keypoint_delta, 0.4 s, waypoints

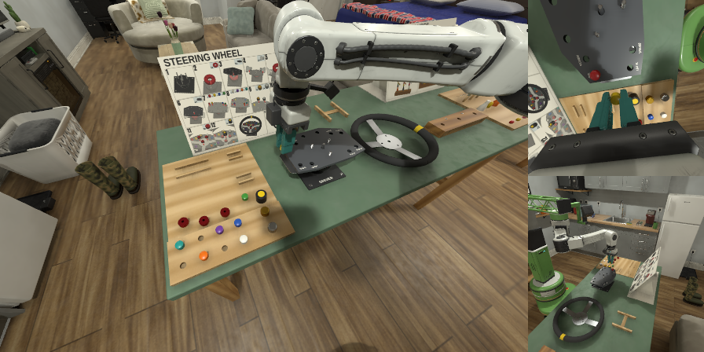R 52 302 343, 0 100 0, 39 0 -92, 17. Base. Camera 442, 0 78 63, 100 0 0

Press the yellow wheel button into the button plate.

R543515564505500491498500509 B500500500
